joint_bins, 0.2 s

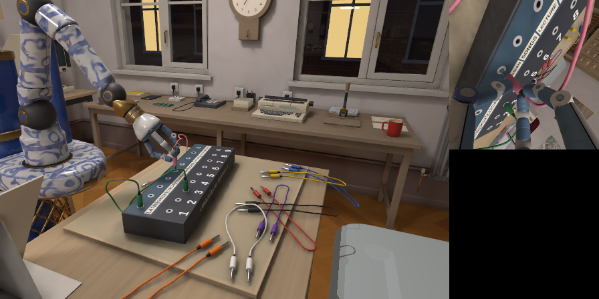R joints -3 10 9 134 -12 -11 8, 546 116 133, 71 21 -68, 65 19 74, 12, tips 0 -27 146, 8 2 146, -8 2 146. Torso joints 507. Base. Camera 1095 -556 478, -45 82 -36, 87 49 1

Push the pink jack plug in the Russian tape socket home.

126 129 126 130 130 125 126 36 128 128 128 128 128 128 128 128 128 128 128 128 128
